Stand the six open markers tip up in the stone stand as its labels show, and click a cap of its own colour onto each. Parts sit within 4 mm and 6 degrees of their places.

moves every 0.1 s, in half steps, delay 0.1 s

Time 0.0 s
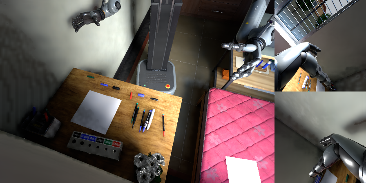C560 R434619420511490401401493490096t517487622i529606624m506607625r482607621e475569530 L584600339401495487487490599096t517513622i529394624m506393625r482393621e654576450

hold
B504500503
B514500511
B528501523
L501506491 B541501534
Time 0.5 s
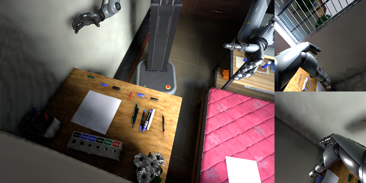C560 R435618415513489401401493488096t517487622i529606623m506607625r482607621e474569526 L587599337401495485485491598096t517513622i529394624m506393625r482393621e654576448

R502502485 B551502541
L503506488 B557502544
B559503547
R502500501 B558502545
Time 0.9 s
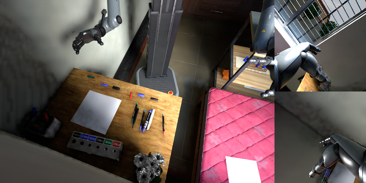C560 R445619376525490404403493476096t517487622i529606623m506607625r482607621e470569496 L605600318404496472473490596096t517513622i529394624m506393625r482393621e657576440

B553502541
B545502534
B533501527
R498498506 B520501514
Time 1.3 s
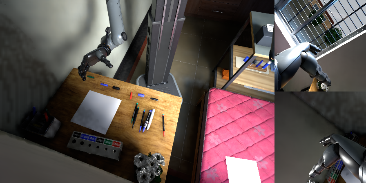C560 R459619341537490408407493464096t517487622i529606623m506607625r482607621e468569462 L625601304408496461461490592096t517513622i529394623m506393625r482393621e662576431

R495496511 L495494508 B508500504
hold
hold
hold
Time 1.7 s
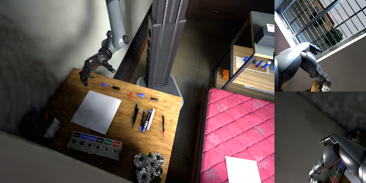C560 R460619338538490408408493463096t517487622i529606623m506607625r482607621e469569455 L627600303409495459460490591096t517513622i529394623m506393625r482393621e663576428

hold
hold
Rm500497500
Rm500480498r501487501
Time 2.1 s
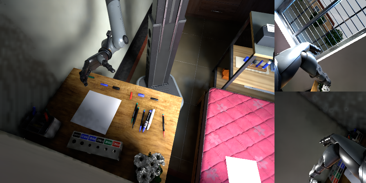C560 R460619337538490408408493463096t517487622i529606623m506607625r482607621e469569455 L627600302409495459460490591096t517513622i529394623m506393625r482393621e663576428

Rm500453484r503461495
Ri500499500m500444461r505439469
Rm500459455r504448452
Rm500483467r501474453
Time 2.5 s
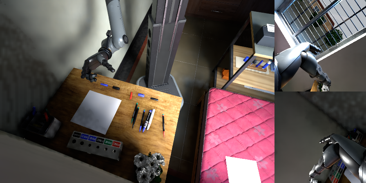C560 R460619338538490408408493462075t517487622i529605624m506552599r486554605e469569455 L627600303409495459460490591096t517513622i529394623m506393625r482393621e663576429

hold
R499500502m500499495
Rt500501500i500497501r500500497 L497500501
R500490496500498507500t500506502i499488502m500500499 L492496502499504494500
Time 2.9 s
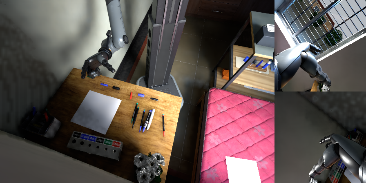C560 R460619338538490408408493463071t517487622i529605624m506544575r487540568e469569455 L627600303409495459460490591096t517513622i529394623m506393625r482393621e663576429

R505476489500492514500t500512502i498484499 L485488505497508486500
R511460476501488522500t500514501i499487497 L475482506495512478500
R516448460501486529500t500510500i499490491 L468478506494514472500
R520442453501484532500t500508495i499489486 L462476504495516471500
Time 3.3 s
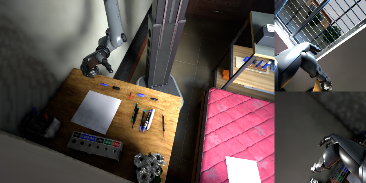C560 R462612334545495411412481457049t517500624i527588622m506544575r487540567e467567455 L623598304406506466465497594096t517513622i529394623m506393625r482393621e665573428

R521440452502482534500t500511487i499489488 L457474504496516469500
R520444453502482534500t500512485i499490493 L457472504496518469500
R519446455501484532500t500510488i499490498 L455470504495518471500
R517450459501482532500t500510494i499489499 L454470506494520472500
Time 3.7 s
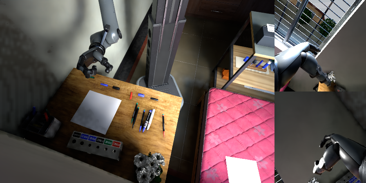C560 R467600324555509417426461446029t517514611i526574609m506544575r487540567e462565453 L614592305406527477478507597096t517513622i529394623m506393625r482393621e672565424

R516452460501480532500t500510498i499495500 L454470506494520472500
R514456464501480532500t500511500i500496500 L455468504494520472500
R513460465500480531500t500501499i500498499r500500499 L456470505494522472500
R510470473498482525500t500495500i500499500r500500499 L461470506494522472500
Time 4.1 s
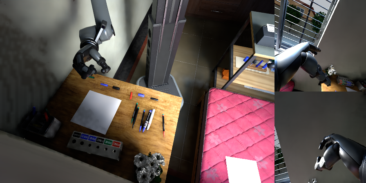C560 R472591316563524426446445436013t517526608i526566609m506544575r487540567e454561448 L603587307411545489495514599096t517513622i529394623m506393625r482393621e677553416

R506480483501488517500t500499500i500499500r500499500 L464472505493522474500
R504488490501494510500t500502500r500500501 L466474505493522474500
Rt500504500 L469474504493522474500
Rt500505500 L472476503493520474500
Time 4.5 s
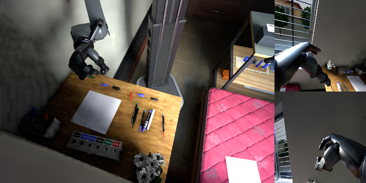C560 R473587312566531431458439432013t517524608i526564609m506544575r487540567e447557443 L596582308421562500515518597096t517513622i529394623m506393625r482393621e680540407

R499500502500500500500t501505499i500494498m500500499r500500499 L475478503494520472500
Rt500499500i500499500r500500499 L479482503493518477500
Rt500500499i500499499m500500501 L486488500496514483500
Rt499500500i500503501m500500501 L492494502499508490500
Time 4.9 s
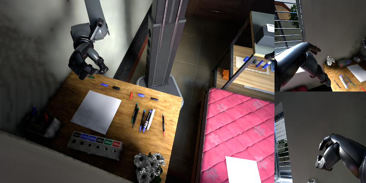C560 R473587312565531431458439432009t518527607i525562608m506544574r487540566e447557443 L591578309435575507532519593096t517513622i529394623m506393625r482393621e679527398

Rt500502500
hold
hold
hold
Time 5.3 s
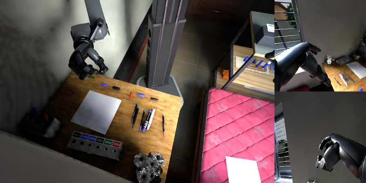C560 R473587313565531431458439432009t517529607i525564609m506544575r487540566e447557443 L590578309437577509534518592096t517513622i529394623m506393625r482393621e679524396

R500504500 L500504500
R500514500e497510498 L500512500e501520503
R500524500e497522498 L500524500e501532503
R500534500e498534499 L500534500e500538500
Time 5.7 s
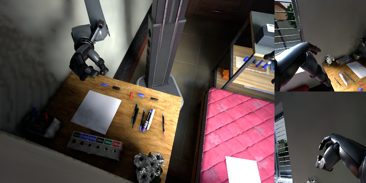C560 R473590313566531431458439432009t517529607i525564609m506544575r487540566e447558443 L590580309437577509534518592096t517513622i529394623m506393625r482393621e679526397

R500542500e499540497 L501542498e500542500
R500552500e500546496 L500552500e498548499
R500546500e499544497 L500548500e500546500
R500542500e500542500 L500544500e500544500
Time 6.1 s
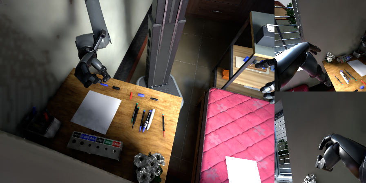C560 R473600313566531431458439432009t517529607i525564609m506544575r487540566e447566443 L590590309437577509534518592096t517513622i529394623m506393625r482393621e679536397

R500542500e500542500 L500540500e500542500
R500542500e500542500 L500542500e500542500
R500542500e500542500 L500542500e500540500
R500538500e500540500 L500538500e500538500
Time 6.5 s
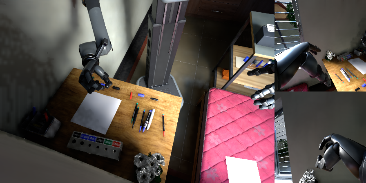C560 R473609312566531431458439432009t517529607i525564609m506544575r487540566e447576442 L591599309437577509534518592096t517513622i529394623m506393625r482393621e679545397

R500538500e500540500 L500538500e500540500
R500540500e500540500 L500540500e500542500
R500542500e500540500 L500542500e500540500
R500540500e500540500 L500540500e500540500
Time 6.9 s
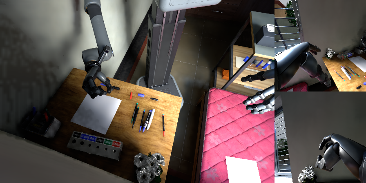C560 R473618312566531431458439432009t517529607i526564609m506544575r487540566e447585442 L591608309437577509534518592096t517513622i529394623m506393625r482393621e679554397

R500538500e500540500 L499538502e500540500
R500538500e500540500 L499538502e500538500
R502540501e500540500 L500540500e500540500
R502538501e500540500 L500538500e500540500
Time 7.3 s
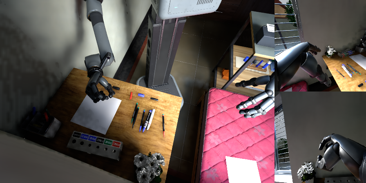C560 R473627312566531431458439432009t517529607i526564609m506544575r487540566e447594442 L590617309437577509534518592096t517513622i529394623m506393625r482393621e679563397

R500536500e500540500 L500536500e500538500
R500532500e501538503 L500532500e502534501
R499522502e501530503 L500522500e502526501
Re499512502 Le502512501
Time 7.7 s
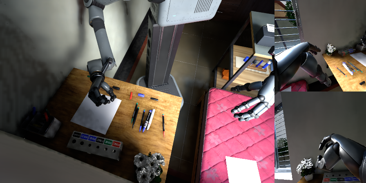C560 R473634312566531431458439432009t517529607i525564609m506544575r487540566e447602443 L590625309437577509534518592096t517513622i529394623m506393625r482393621e679571397

R500502500
hold
hold
hold
R503502499498492503500 L500502500
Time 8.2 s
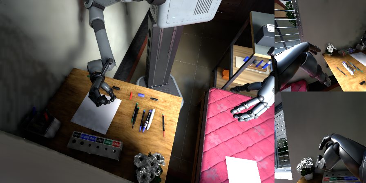C560 R473635312566531431458439432009t517529607i526564609m506544575r487540566e447604443 L590625309437577509534518592096t517513622i529394623m506393625r482393621e679573397

R507504497496482510500
R513506494494474513500
R517508492493472515500
R521508490494470517500
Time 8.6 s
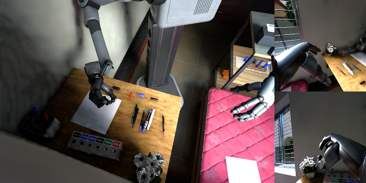C560 R475635312571534439470435430009t517529607i525564609m506544575r487540566e440598436 L590625309437577509534518592096t517513622i529394623m506393625r482393621e679573397

R524508492493470519500
R527510491493470519500
R530512490493470519500
R531512489494470520500
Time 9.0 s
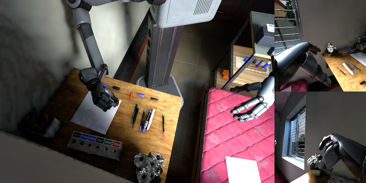C560 R481638311578541453496429430009t517529607i526564609m506544575r487540566e434592423 L590625309437577509534518592096t517513622i529394623m506393625r482393621e679573397

R533512490495472518500
R536514488496472521500
R539516487498472522500
R544518487499472523500
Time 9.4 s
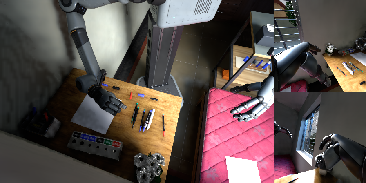C560 R488641309580551469522427435009t517529607i526564609m506544575r487540566e431588410 L590625309437577509534518592096t517513622i529394623m506393625r482393621e679573397

R547520485499472523500
R550522482503474525500
R552522481506476525500
R555524480509478527500
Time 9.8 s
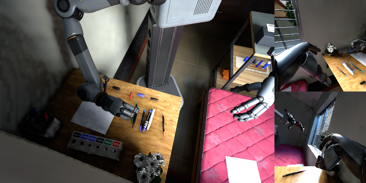C560 R499646306574565485547433443009t517529607i526564609m506544575r487540566e431587396 L590625309437577509534518592096t517513622i529394623m506393625r482393621e679573397

R556528479511480528500
R554530478512482529500
R556530479512484529500
R552530478512484529500
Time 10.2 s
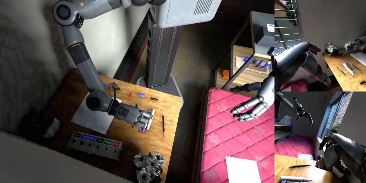C560 R511653303560580502568449447009t517529607i526564609m506544575r487540566e434586382 L590625309437577509534518592096t517513622i529394623m506393625r482393621e679573397

R549530479511484531500
R548530481510486530500
R545530481508486531500
R542532482508486531500
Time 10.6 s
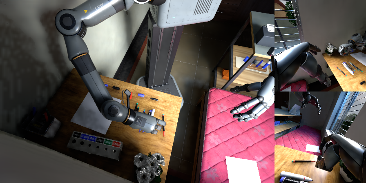C560 R521661299540590515583471453009t517529607i526564609m506544575r487540566e441587367 L590625309437577509534518592096t517513622i529394623m506393625r482393621e679573397

R538532481508486531500
R534536484507486533500
R531538484506488532500
R523536491504490524500
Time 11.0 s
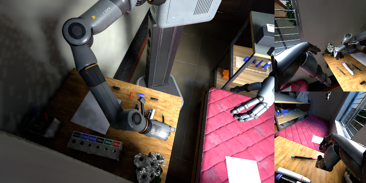C560 R528669295515596524592495461009t517529607i526564609m506544575r487540566e452585352 L590625309437577509534518592096t517513622i529394623m506393625r482393621e679573397

R513532494503494514500
R506520499
hold
hold
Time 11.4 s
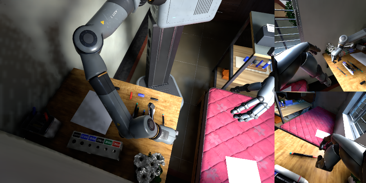C560 R532676294502596527594508466009t517529607i526564609m506544575r487540566e459587346 L591625309437577509534518592096t517513622i529394623m506393625r482393621e679573397

hold
hold
R507532523
R510564544
